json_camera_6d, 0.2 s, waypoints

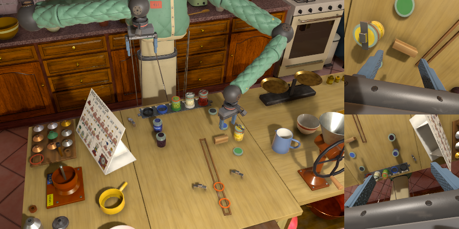R -136 -287 1446, 0 76 65, -98 14 -16, 110. L 297 55 1719, 0 76 65, -85 35 -40, 71. Base. Camera 1297, 0 -76 -65
{"right": {"position": [-0.136, -0.287, 1.446], "rotation": [0.217, 0.634, -0.742, -0.976, 0.143, -0.164], "gripper": 0.110}, "left": {"position": [0.297, 0.055, 1.719], "rotation": [0.533, 0.551, -0.642, -0.846, 0.350, -0.403], "gripper": 0.071}, "base": [0.000, 0.000, 0.000]}

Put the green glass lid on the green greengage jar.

{"right": {"position": [-0.136, -0.286, 1.446], "rotation": [0.217, 0.635, -0.741, -0.976, 0.143, -0.164], "gripper": 0.110}, "left": {"position": [0.336, 0.089, 1.690], "rotation": [0.569, 0.529, -0.629, -0.822, 0.373, -0.430], "gripper": 0.071}, "base": [0.000, 0.000, 0.000]}
